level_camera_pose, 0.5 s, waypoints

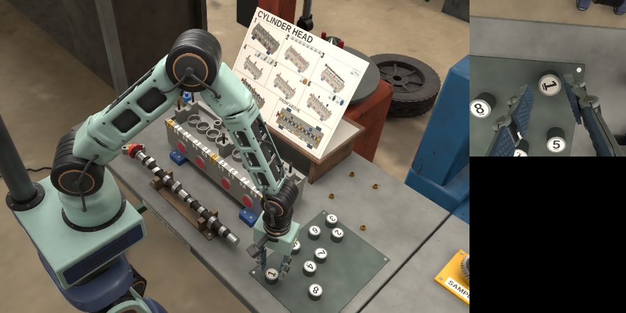R 99 1048 636, 0 100 0, -89 1 46, 44. Base. Camera 1120, 0 71 70, 100 0 0
R525762409500600500411501546044 B500500500

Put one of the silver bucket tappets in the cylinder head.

R525768410500600500412501547044
